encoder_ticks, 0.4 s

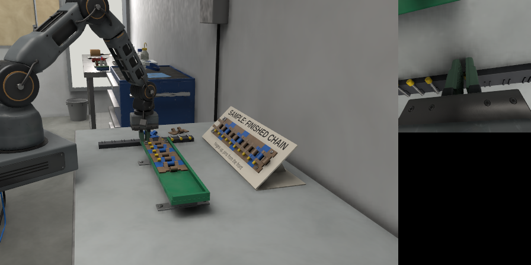R joints -2 44 105 0 31 -59, 508 12 27, 0 0 -100, -87 49 0, 8. Torso joints 584. Base. Camera -303 -1019 459, 70 65 -29, 69 -73 2
2030,2554,3240,2049,2397,1372,8,584,0,0,2048

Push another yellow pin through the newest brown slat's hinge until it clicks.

2040,2495,3267,2047,2434,1392,0,584,0,0,2048
